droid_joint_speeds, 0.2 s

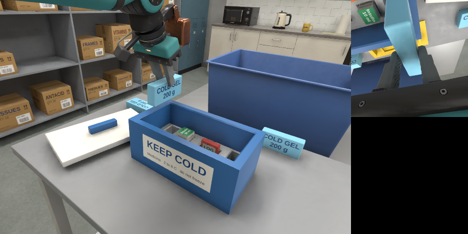R joints -5 -20 114 1 60 1, 549 41 213, 42 4 -91, -6 100 2, 28. Camera 134 -327 399, 69 54 -48, 64 -77 4

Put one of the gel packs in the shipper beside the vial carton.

[0.14, -0.12, 0.13, 0.07, 0.00, -0.16, 0.81]
